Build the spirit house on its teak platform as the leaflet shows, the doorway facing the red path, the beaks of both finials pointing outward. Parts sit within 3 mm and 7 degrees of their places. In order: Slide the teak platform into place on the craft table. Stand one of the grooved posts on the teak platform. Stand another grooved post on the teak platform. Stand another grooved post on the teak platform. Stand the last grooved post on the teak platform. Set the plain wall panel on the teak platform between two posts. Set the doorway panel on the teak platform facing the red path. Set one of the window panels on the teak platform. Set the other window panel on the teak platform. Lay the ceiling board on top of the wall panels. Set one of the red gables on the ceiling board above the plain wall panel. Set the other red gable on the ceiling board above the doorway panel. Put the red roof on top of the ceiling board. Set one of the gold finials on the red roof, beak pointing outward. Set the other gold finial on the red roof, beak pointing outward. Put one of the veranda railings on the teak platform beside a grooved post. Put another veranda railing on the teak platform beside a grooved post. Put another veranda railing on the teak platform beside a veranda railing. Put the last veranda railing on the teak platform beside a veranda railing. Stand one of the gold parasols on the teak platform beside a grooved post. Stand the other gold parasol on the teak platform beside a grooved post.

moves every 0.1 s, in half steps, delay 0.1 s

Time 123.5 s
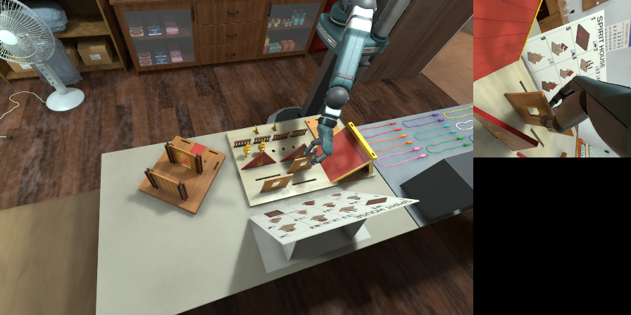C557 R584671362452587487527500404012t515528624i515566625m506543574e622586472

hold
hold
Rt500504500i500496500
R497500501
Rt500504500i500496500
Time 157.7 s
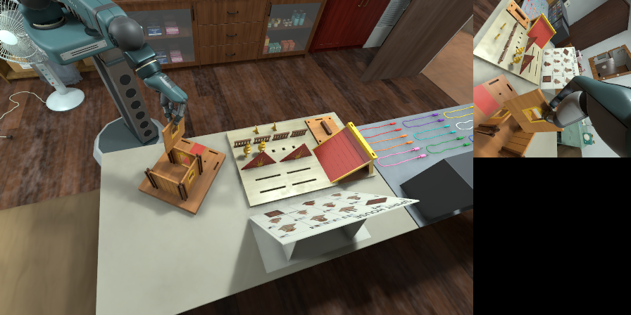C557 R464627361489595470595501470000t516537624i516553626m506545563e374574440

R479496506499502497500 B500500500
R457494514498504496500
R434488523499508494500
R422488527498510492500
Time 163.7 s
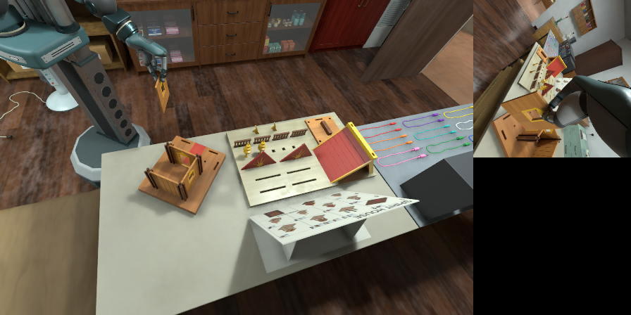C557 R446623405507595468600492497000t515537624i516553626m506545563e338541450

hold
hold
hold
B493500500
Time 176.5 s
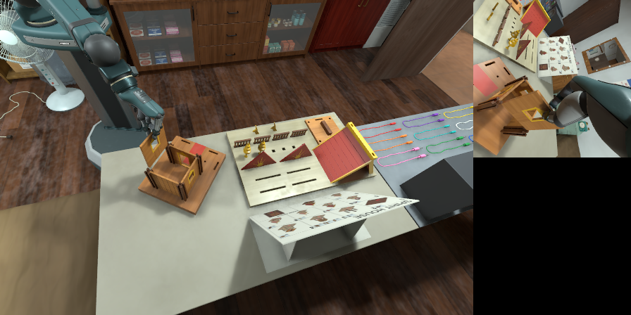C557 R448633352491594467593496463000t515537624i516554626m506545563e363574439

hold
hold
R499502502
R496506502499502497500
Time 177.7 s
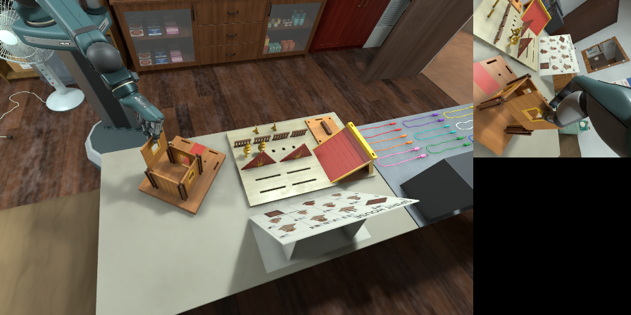C557 R448638352492594467592495462000t515537624i516554626m506545563e363573439

hold
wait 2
R497516501499502497500
R497532501
R497538501
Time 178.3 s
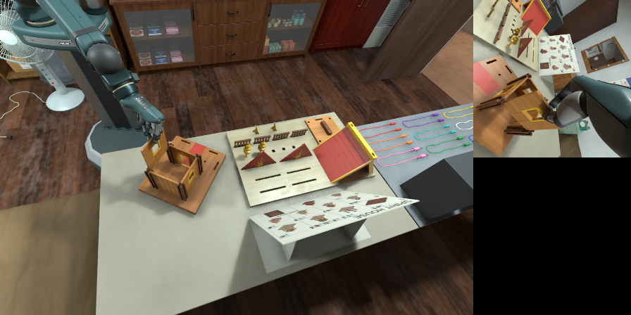C557 R447641352492594467592494461000t515537624i516554626m506545563e363573439

R497540501
R497546501
R498550499
R498552499
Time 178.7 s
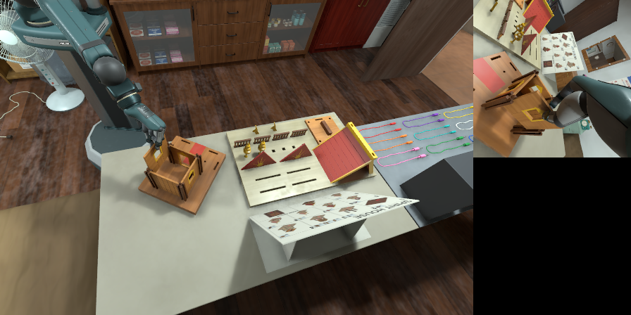C557 R447651352492594467592494461000t515537624i516554626m506545563e364577438

R498552499
R497548501
R498542499498500499500
R498530499
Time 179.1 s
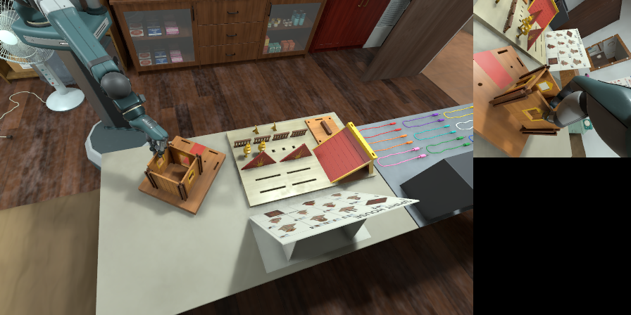C557 R447663352492594466592493461000t515537624i516554626m506545563e365583436

R500520500
R499512502
hold
hold
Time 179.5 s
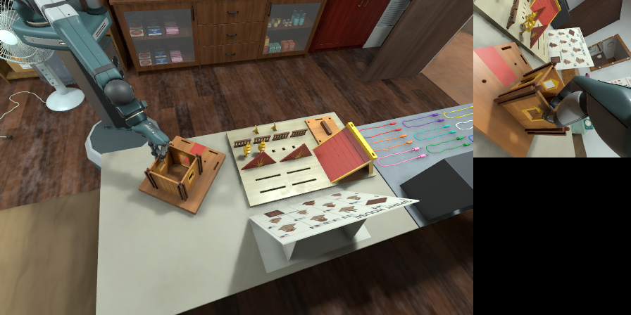C557 R447666352493594466592493461000t515537624i516554626m506545563e365584436

hold
Rt502507497
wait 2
Rt501504499i501496499
Rt500500501i500501500
Rt500498500i500502500
Rt500496500i499504500
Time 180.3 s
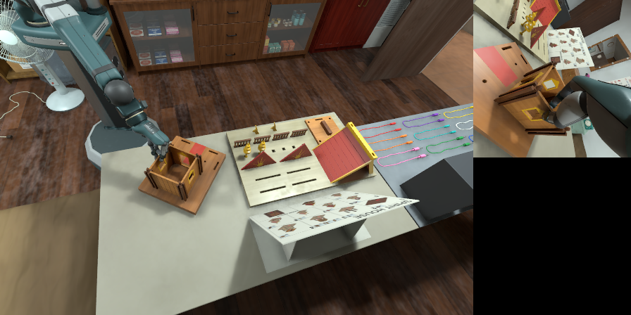C557 R447666352493594466592493461000t515536624i516555626m506545563e365584436

Rt500490500i499512500m500500502
Ri499511499m500497504
R500500500t500496500i499508499m500500505
Ri500502500m500500504
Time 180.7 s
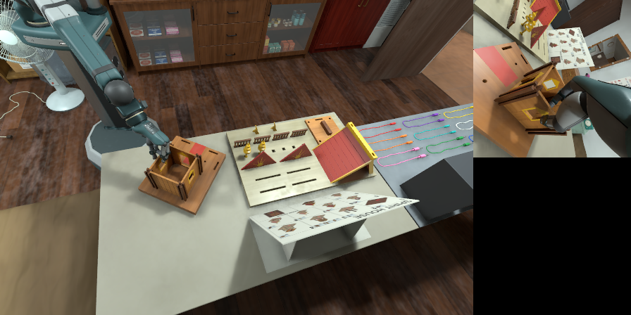C557 R447666352493594466592493461012t515527624i515566625m506543567e365585436

R500490500m500501507
R500470500i500499500m500500506
R493458500m500500505
R482454498
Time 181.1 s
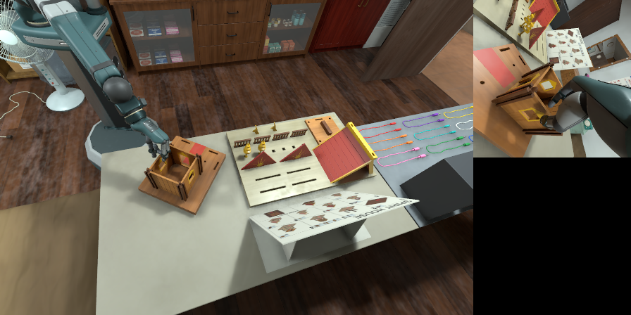C557 R446659352493594466592493461011t515528624i515565625m506544573e364581437

R456464495497502501500
R421486493493504503500
R397500492492504504500
R390508489492504504500
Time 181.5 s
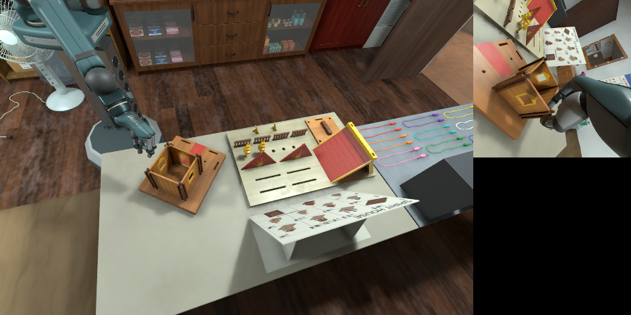C557 R428657350490592461591493459011t515528624i515565625m506544574e357567437

R390510489492506504500
R390510489492506504500
R388510488494508506500
R386510487494508506500
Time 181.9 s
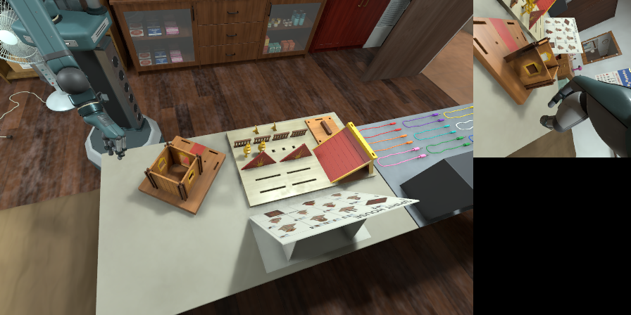C557 R407658348486589457589493456011t515528624i515565625m506544574e348557437

R389510486493508507500
R389510486491508506500
R388510488491510506500
R388510488493510507500
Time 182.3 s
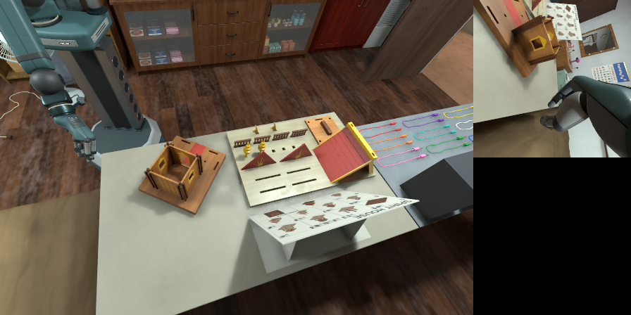C557 R380661345479585452586493450011t515528624i515565625m506544574e338552436

R388510488493510507500
R388512488493510507500
R387510485494512508500
R387510485494512508500
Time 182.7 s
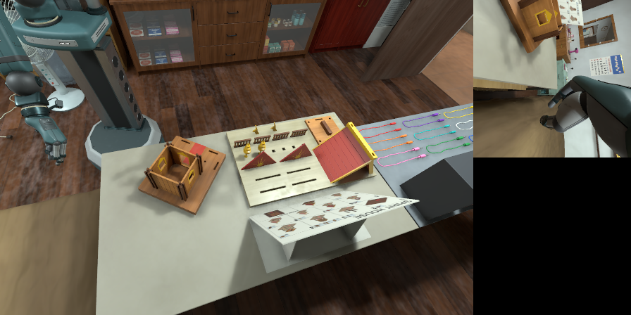C557 R359663343471582450583495444011t515528624i515565625m506544574e329549434

R388510488493512507500
R388510488494512508500
R388510488494512508500
R386512487494512508500
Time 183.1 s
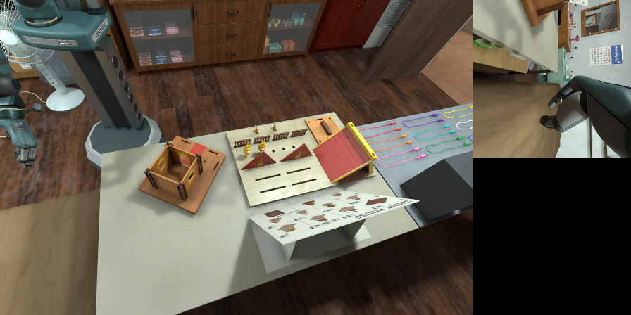C557 R332665340461577450577497436011t515528624i515565625m506544574e320549431

R391510487494512508500
R397508489494512508500
R412508492496510507500
R432506493498508506500
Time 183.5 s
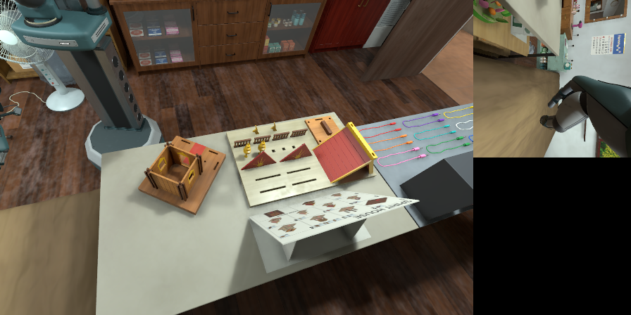C557 R313667338453573450572499430011t515528624i515565625m506544574e312551428

R457504496499504504500
R481502499499502502500
hold
hold
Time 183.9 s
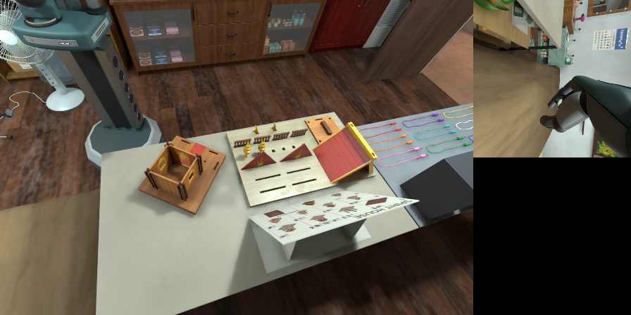C557 R308667338451572451570500429011t515528624i515565625m506544574e309551428

hold
B500500502
B499500507
B498500515
R500498500 B497500524
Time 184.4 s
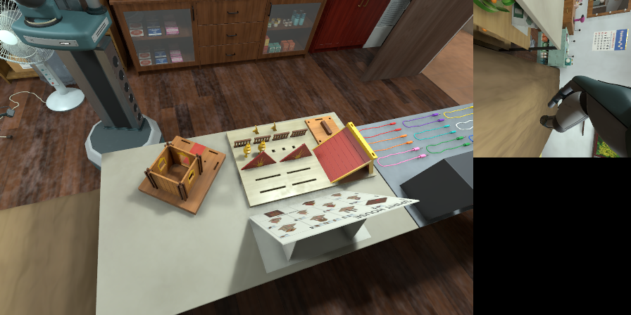C557 R311667338452572450572500430011t515528624i515565625m506544574e311551428

R503498499 B496500532
B496500538
B495500545
B494500552
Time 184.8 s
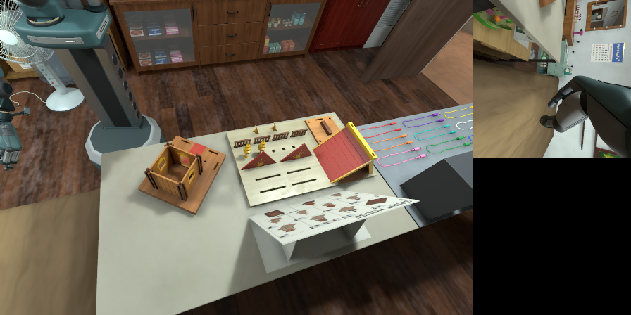C557 R331667342458572445579499439011t515528624i515565625m506544574e320551431

B493500558
R502500501 B492500563
R502500501 B492499568
B492499572
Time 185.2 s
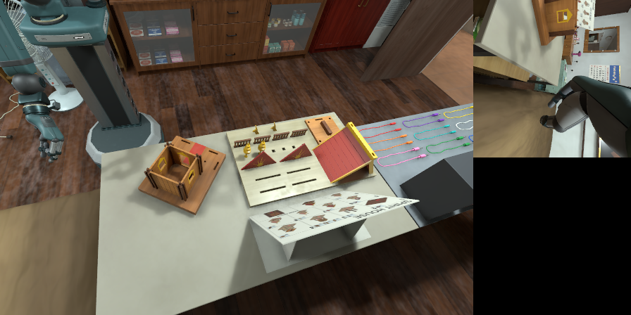C557 R363667353469572438589499455011t515528624i515565625m506544574e335551439

B491499575
B490499577
B490499580
B490499581
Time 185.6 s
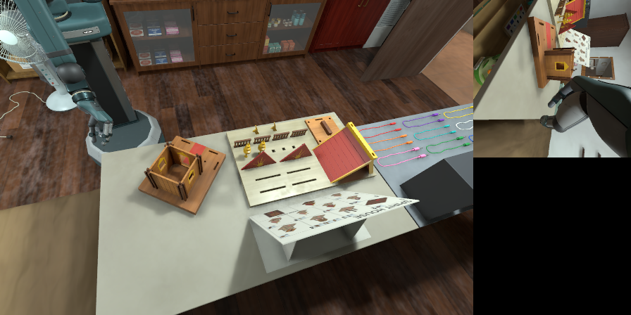C557 R398667375485572432598499478011t515528624i515565625m506544574e351551451

B491499582
R502500501 B491499582
B490499581
B490499579
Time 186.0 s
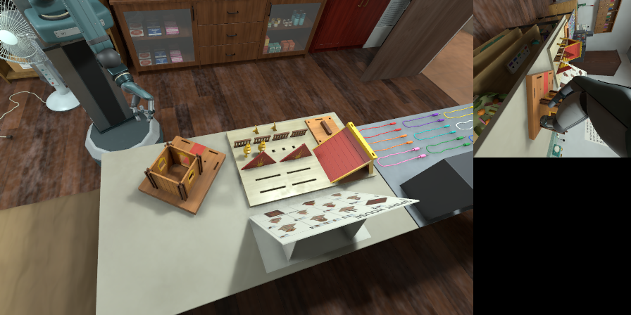C557 R429667406502572431600500503011t515528624i515565625m506544574e364551469

B491499576
B492499573
B492499569
R500500500 B492499564
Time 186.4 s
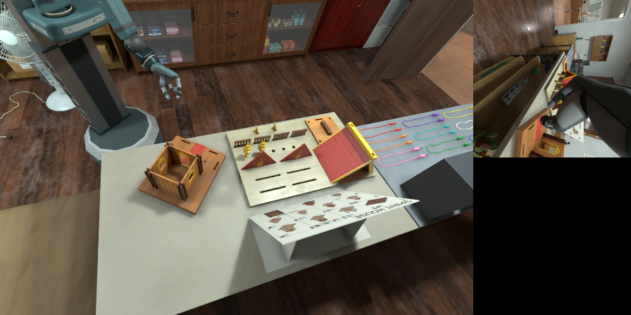C557 R449667440518572433597499525011t515528624i515565625m506544574e372551486

R498500499 B493499558
B494499553
B495499546
B495499540
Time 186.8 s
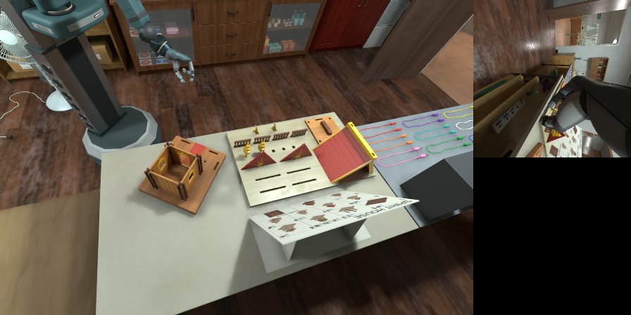C557 R459667470530572437591500542011t515528624i515565625m506544574e375551500

B496499533
R498498499 B497499525
B499499517
R499500497 B499500510
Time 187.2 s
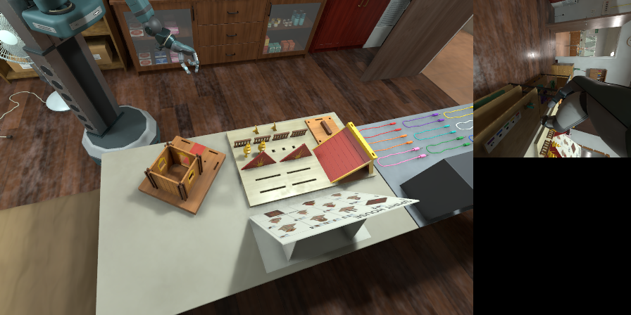C557 R461667481534572439588500548011t515528624i515565625m506544574e375551507

R501502498 B501500505
B506500503
B514500505
B522500510
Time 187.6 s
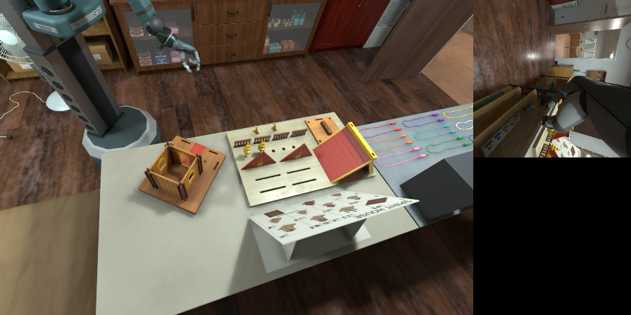C557 R465667481534572440587499549011t515528624i515565625m506544574e378551507

B530500516
B537500520
B543501522
B548501524
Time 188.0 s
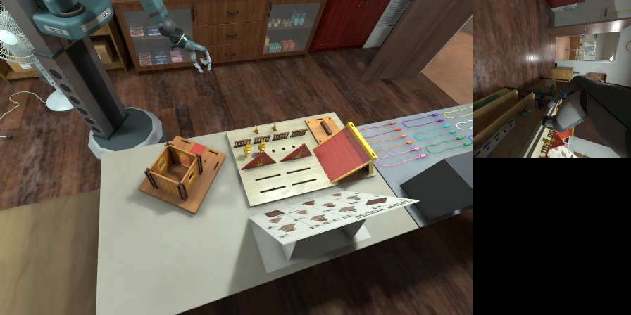C557 R481667484537572441585499552011t515528624i515565625m506544574e394551506

R502500501 B554502526
B559502527
B563502528
B566502528
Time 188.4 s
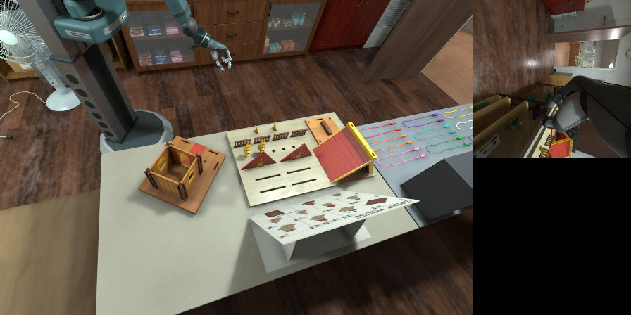C557 R512667493542572445580499560011t515528624i515565625m506544574e419551507

B568502529
B570503529
B570503529
B570503528
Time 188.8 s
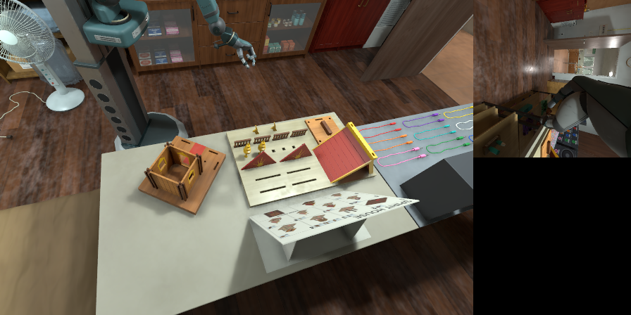C557 R540667504546572448575500566011t515528624i515565625m506544574e450551510

B569502526
B568502526
B565502525
B561502524
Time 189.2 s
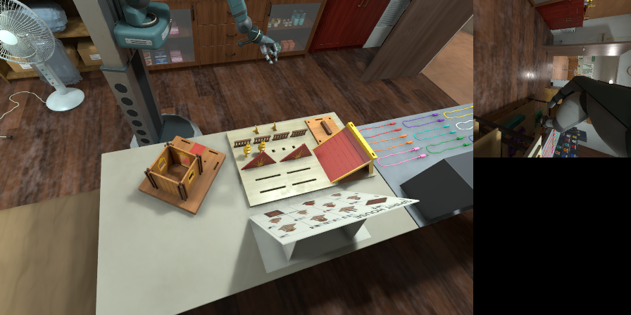C557 R570667517550572452569500572011t515528624i515565625m506544574e480551516

B557502522
B552502520
B546501517
R498498499 B539501514
